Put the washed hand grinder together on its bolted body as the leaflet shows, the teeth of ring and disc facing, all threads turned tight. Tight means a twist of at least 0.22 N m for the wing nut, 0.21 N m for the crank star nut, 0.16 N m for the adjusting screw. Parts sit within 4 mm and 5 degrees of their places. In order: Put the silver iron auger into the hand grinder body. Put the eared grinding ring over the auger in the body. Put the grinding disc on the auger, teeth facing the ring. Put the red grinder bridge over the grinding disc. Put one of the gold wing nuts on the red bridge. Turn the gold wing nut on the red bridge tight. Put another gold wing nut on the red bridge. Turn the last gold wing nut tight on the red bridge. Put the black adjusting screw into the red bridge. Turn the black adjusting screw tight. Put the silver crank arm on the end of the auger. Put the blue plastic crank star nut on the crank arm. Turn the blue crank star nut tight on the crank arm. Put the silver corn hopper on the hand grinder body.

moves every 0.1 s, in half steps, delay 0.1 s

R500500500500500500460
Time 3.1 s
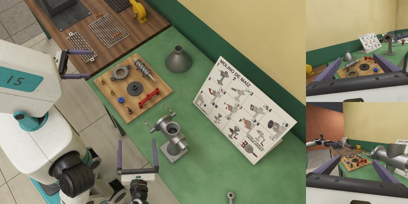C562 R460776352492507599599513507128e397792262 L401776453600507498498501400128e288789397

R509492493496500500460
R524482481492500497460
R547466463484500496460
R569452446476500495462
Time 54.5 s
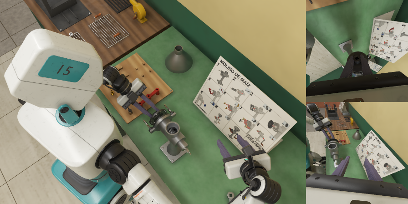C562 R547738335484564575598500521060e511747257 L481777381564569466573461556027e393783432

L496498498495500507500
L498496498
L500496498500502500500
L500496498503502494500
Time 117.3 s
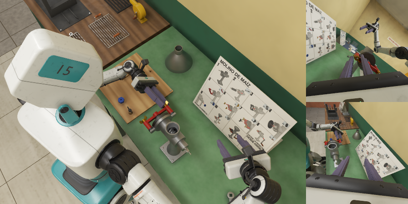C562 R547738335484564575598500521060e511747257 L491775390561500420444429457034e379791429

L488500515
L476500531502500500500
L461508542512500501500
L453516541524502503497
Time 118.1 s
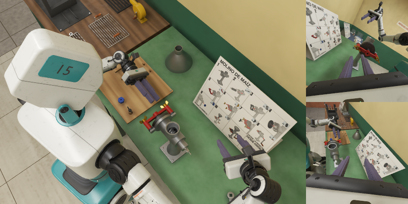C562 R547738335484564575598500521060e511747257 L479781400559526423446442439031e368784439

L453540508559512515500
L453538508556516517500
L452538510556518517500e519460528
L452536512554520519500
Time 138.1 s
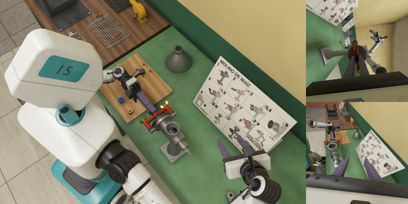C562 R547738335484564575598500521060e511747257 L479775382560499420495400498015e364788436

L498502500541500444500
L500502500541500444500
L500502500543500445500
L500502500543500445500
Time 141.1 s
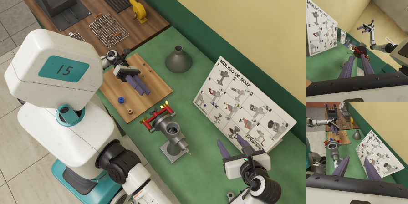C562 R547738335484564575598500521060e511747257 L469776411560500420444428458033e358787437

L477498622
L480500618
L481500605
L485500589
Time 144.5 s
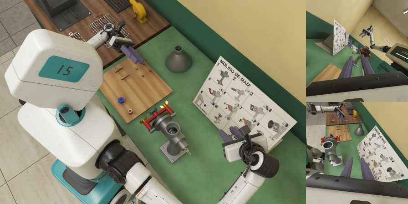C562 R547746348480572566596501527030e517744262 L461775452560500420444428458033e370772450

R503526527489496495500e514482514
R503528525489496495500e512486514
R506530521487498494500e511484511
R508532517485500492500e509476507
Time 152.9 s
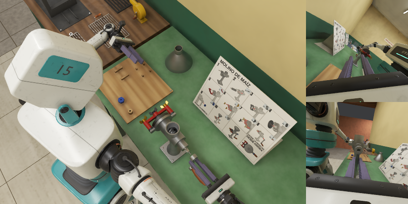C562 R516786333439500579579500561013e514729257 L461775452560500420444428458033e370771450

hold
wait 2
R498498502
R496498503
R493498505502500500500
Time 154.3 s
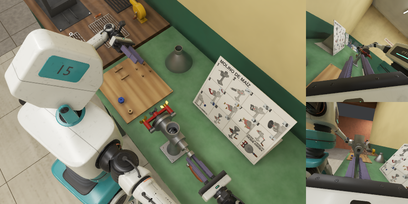C562 R514786337439499579579500561013e513729257 L461775452560500420444428458033e370772450

R495500507
R493500507
R493498509
R493498509
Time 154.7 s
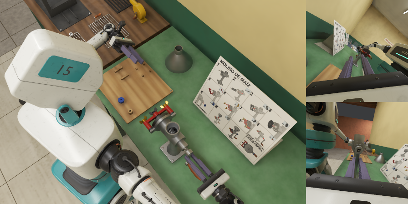C562 R512786339439499579579500561013e513729257 L461775452560500420444428458033e370772450

R493500507
R493500507
R493500507
R495498507
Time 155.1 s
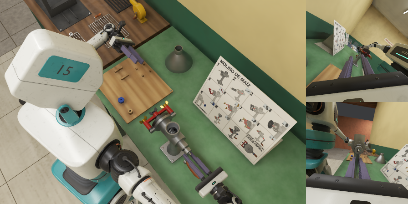C562 R511786340439499579579500561013e513729256 L461775452560500420444428458033e370772450

hold
hold
hold
R500498500
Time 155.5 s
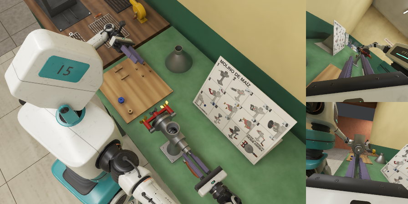C562 R510786341439499579579500561013e513729257 L461775452560500420444428458033e370772450

hold
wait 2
R500500500500500500517
hold
hold
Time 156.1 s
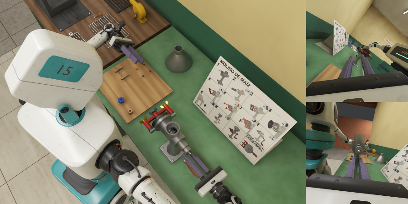C562 R510786341439499579579500561013e513729256 L461775452560500420444428458033e370772450

hold
hold
R500502500
hold
R507494491
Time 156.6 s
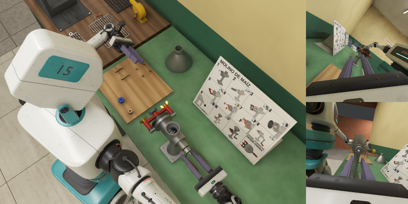C562 R510786341439499579579500561030e513729257 L461775452560500420444428458033e370772450

R517482480500500500516
R526464467499500494500
R531448459497500488500
R518430470496498469500
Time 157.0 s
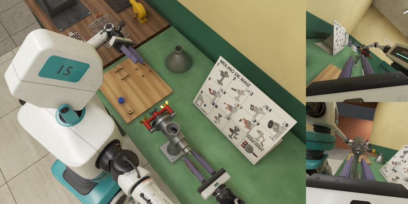C562 R514782337439501579579499561043e511728254 L461775452560500420444428458033e370772450

R501418494492494451500
R486416514491492439500
R477420525492488435500
R470428533491484437500
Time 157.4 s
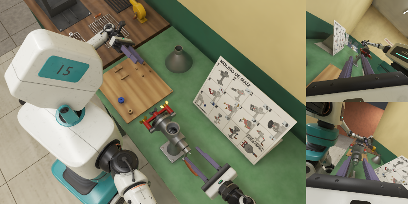C562 R515765334441526577573476564046e496722243 L461775452560499420444428458033e371772450

R465438538491480441500
R458448547493478445500
R451458555492476449500e534506518
R445470560492474453500e558512533
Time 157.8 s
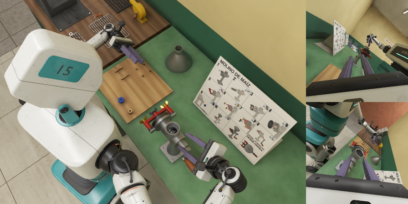C562 R507751343450557565546454576046e492720242 L461775452560500420444428458033e370772450

R440478565491472457500
R437488569492472463500
R438498567494474469500
R438502567495476471500
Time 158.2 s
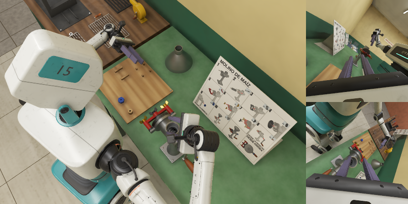C562 R494747357461577551512450586046e510723254 L461775452560500420444428458033e370772450

R438502567495474473500e602516659 Le500498500
R435502569493474475500e578484670 Le500498500
R431502572489472473500e552446673
R426504576487468472500e523426682
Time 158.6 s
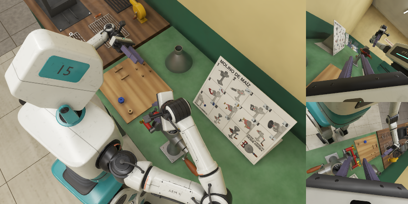C562 R481747371470587540485455588046e531725287 L461775452560500420444428458033e370772450

R424504582487466472500e493428691
R424504584487464472500e465438689
R424506582487464474500e443448674
R424510578485464476500e427460654
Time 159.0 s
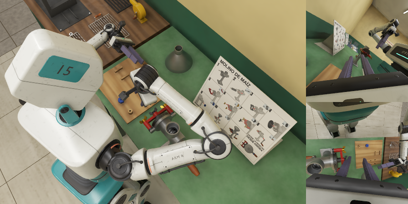C562 R465748389483596524455471584046e531710328 L461775452560500420444428458033e370772450

R429522574486462480500e420476631
R435532569488462484500
R444544562489464489500
R449558554491464491500
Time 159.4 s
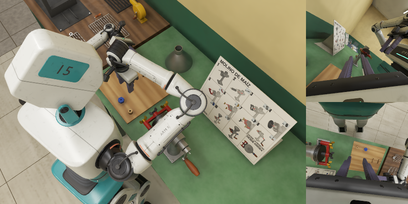C562 R450752405495599509430490571046e514703358 L461775452560500420444428458033e370772450

R454572547493464493500
R461582542495464495500
R467594536496464498500
R472606531498466500500
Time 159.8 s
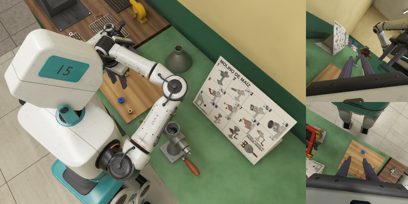C562 R440767416501600502414500550046e501710372 L461775452560500420444428458033e370772450

R475614525500466502500
R477618521500466504500
R480610520500470504500
R484594518502474502500
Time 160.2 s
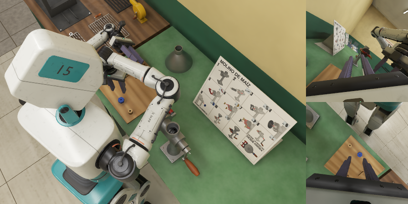C562 R435791421501600500404501527046e495723378 L461775452560500420444428458033e370772450

R488574513502478502500e485550508
R491554509502484502500
R493536507502490502500
R498522504
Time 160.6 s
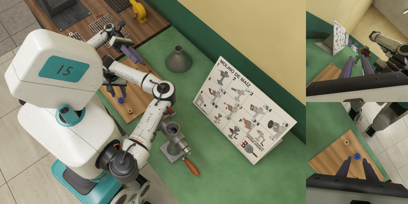C562 R432807424500600500401500510046e492733380 L461775452560500420444428458033e370772450

R498512502500498500500
hold
hold
hold
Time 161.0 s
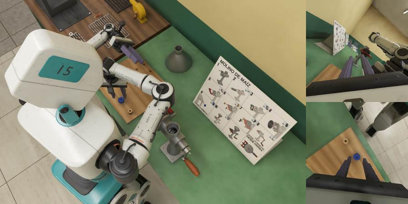C562 R431811425500600501400500508046e491734381 L461775452560500420444428458033e370772450

hold
R500522498500498500500
R502542496498496500500
R502546496
R500536500500498500500
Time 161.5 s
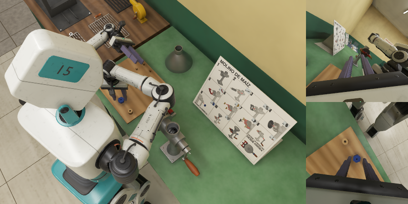C562 R432816425500600500400500506046e491737380 L461775452560500420444428458033e370772450

R500524500
R500516500
hold
R500502500
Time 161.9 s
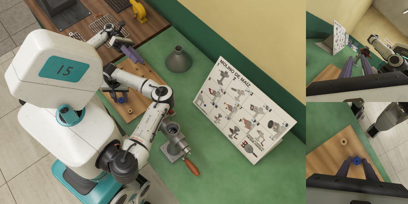C562 R431821425500600500400500506046e490740380 L461775452560500420444428458033e370772450

R500500500500500500460
R500500500500500500460
R500500500500500500460
R500500500500500500460
hold
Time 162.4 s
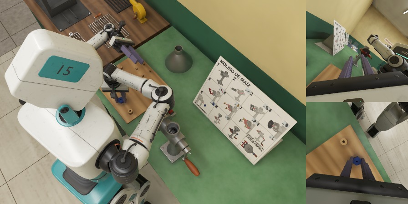C562 R431821425500600500400500506030e490740380 L461775452560500420444428458033e370772450

hold
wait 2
R500478500
R502454500
R506424501502504502500
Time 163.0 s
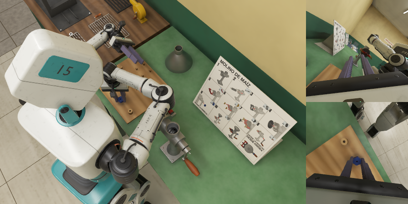C562 R431818425500600500400500506030e490739380 L461775452560500420444428458033e370772450

R510400499505508505500
R518388500509514509500
R526386501513520512500
R534384500514524516500
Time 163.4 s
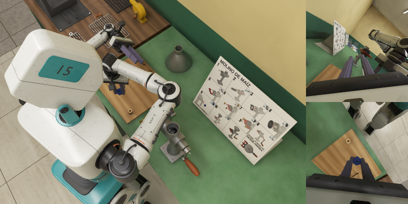C562 R434796425496600506401495514030e497729378 L461775452560500420444428458033e370772450

R540384501516528520500
R545388497517532524500
R547394492517532524500
R550404484515530524500
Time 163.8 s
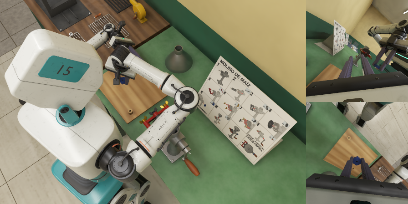C562 R444771424483596522409476533030e511720366 L461775452560500420444428458033e370772450

R553414476513530526500
R559428465513530528500
R564440455513530530500
R567454446510528531500
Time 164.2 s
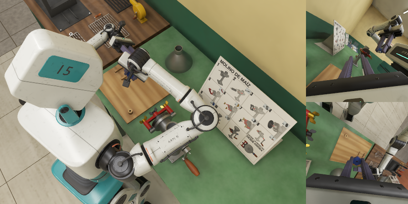C562 R456753418472588538425455549030e525719348 L461775452560499420444428458033e370772450

R570466436508528531500
R573478426506526531500
R578486417506526533500
R581492413506524535500
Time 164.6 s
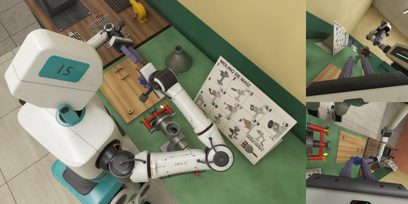C562 R471746403461577551450436558030e535726317 L461775452560500420444428458033e370772450

R581496411504524535500
R581496409504522535500
R583496409504520537500
R583494409502520536500
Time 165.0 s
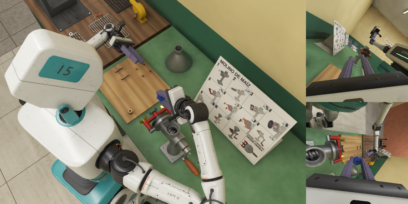C562 R489745383453563562479424561030e527730276 L461775452560500420444428458033e370772450

R585494411501520538500e415464401
R585494409501518538500
R583498409501516540500
R575508410501514542500
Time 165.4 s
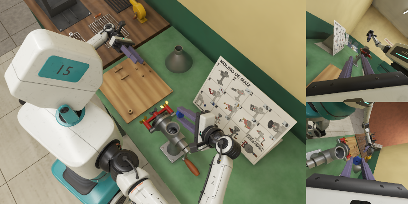C562 R507743364447547571511421560030e508721252 L461775452560500420444428458033e370772450

R567518411499512542500
R557534414499510544500
R546550417497510546500
R532568421494510548500
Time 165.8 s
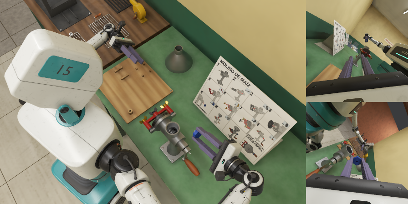C562 R521748345442528577542430557030e501719247 L461775452560500420444428458033e370772450

R519582424494508550500
R511590427494504550500
R506592434494502548500
R493576461494500537500
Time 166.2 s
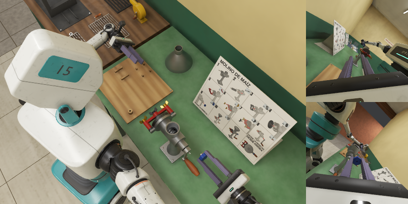C562 R525765328440508580568452556030e505720250 L461775452560500420444428458033e370772450

R479556489495498528500
R470532517496498516500
R468514532
R474504533
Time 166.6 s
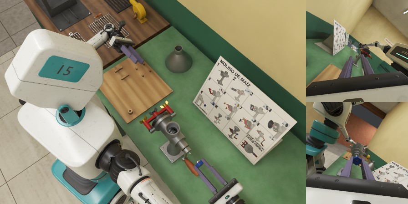C562 R521775327440499580575466557030e511724254 L461775452560500420444428458033e370772450

R481500524
R488500515
R493500509
hold
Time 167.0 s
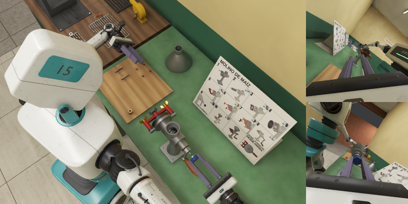C562 R517775332439500579575466557030e510723254 L461775452560500420444428458033e370772450

R498500502
hold
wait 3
R498502502
R495502505
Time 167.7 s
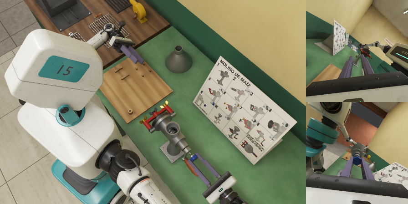C562 R517775333439500579575466557030e510723254 L461775452560500420444428458033e370772450

R493500507
R493500509
R493500507
R493500507
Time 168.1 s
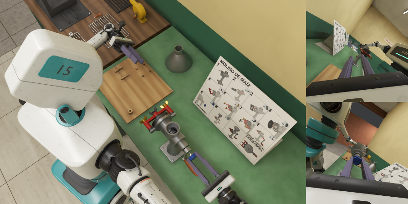C562 R515775334439500579575466557030e510723254 L461775452560500420444428458033e370772450

R495500509
R495500509
R493500509
hold
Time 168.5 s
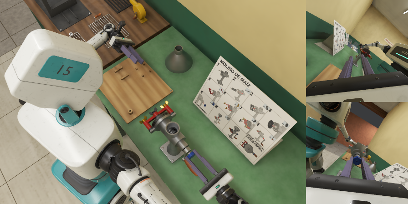C562 R514775336439500579575466557030e510723254 L461775452560500420444428458033e370772450

hold
R500500500
hold
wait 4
R500500502471498539500 L502500482495500505540
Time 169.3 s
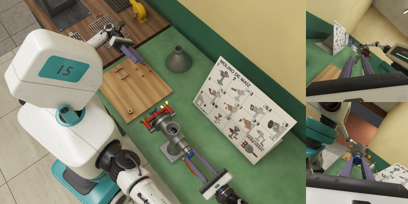C562 R514775336439500580575466557030e510722253 L461775452560500420444428458033e370772450

R500500502440498577500 L507500459490500513540
R500500502431500590500 L512500433485500520540
R500500502431500590500 L516500413481500524540
R500500502429500590500 L517500405479500528540
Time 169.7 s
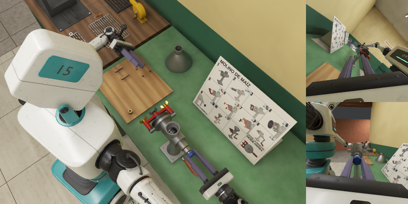C562 R514775336439499579577522559030e511721255 L462775443560500420451421463034e366775447

R500500502429500592500 L517500405478500530540
R500500502431500592500 L516500403478498530534
R500500502431500590500 L516500403477498527500
R500500502431500590500 L518500403477500527500
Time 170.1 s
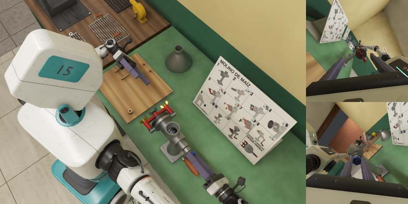C562 R514775336439500580536589528030e512720256 L466775422560501420470408476108e358780443

R500500502429500592500 L517500407479500528500
R500500502429500592500 L514500417481500524500
R500500502431500592500e502498502 L512500431483500520500
R500500502431500590500 L510500447488500517500
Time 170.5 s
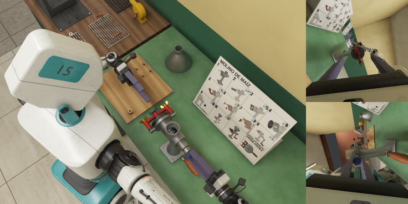C562 R514775336439500580470592477030e513718257 L470775402560500420489401492108e356783440

R500500502429500590500 L506500463491500511500
R500500502429500592500 L503502476495500507500
R500502502429500592500 L502502486498500504500
R500502502429500590500 L501500494
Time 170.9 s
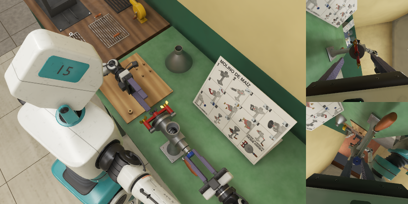C562 R514775336439500580424531442030e514717258 L471775393561500420499400499108e356784439

R500502502429500590500 L500500498
R500502502429500590500
R498502502429500590500
R498502502429500592500
